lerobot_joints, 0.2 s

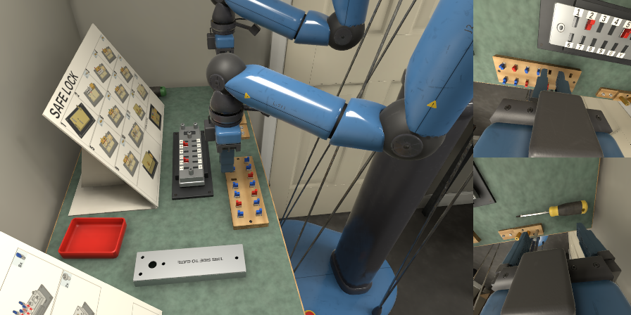R joints 24 -12 119 0 -107 -24, 329 -326 114, 0 0 -100, 0 -100 0, 94. L joints -34 -3 102 0 -99 34, 360 27 69, 0 -1 -100, 0 -100 1, 20. Torso joints 828. Base. Camera 419 570 575, -11 -74 -67, -99 13 2
{"right_j1.pos": 23.9, "right_j2.pos": -12.4, "right_j3.pos": 119.4, "right_j4.pos": 0.0, "right_j5.pos": -107.0, "right_j6.pos": -23.9, "right_grip.pos": 100, "left_j1.pos": -33.9, "left_j2.pos": -3.2, "left_j3.pos": 102.4, "left_j4.pos": 0.2, "left_j5.pos": -99.0, "left_j6.pos": 33.8, "left_grip.pos": 21, "t1.pos": 828.0, "forward.pos": 0.0, "left.pos": 0.0, "turn_left.pos": 0.0}

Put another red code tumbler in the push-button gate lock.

{"right_j1.pos": 23.9, "right_j2.pos": -12.4, "right_j3.pos": 119.4, "right_j4.pos": 0.0, "right_j5.pos": -107.0, "right_j6.pos": -23.9, "right_grip.pos": 100, "left_j1.pos": -32.4, "left_j2.pos": -9.7, "left_j3.pos": 107.7, "left_j4.pos": 0.2, "left_j5.pos": -97.9, "left_j6.pos": 32.3, "left_grip.pos": 21, "t1.pos": 828.1, "forward.pos": 0.1, "left.pos": -0.1, "turn_left.pos": 0.0}
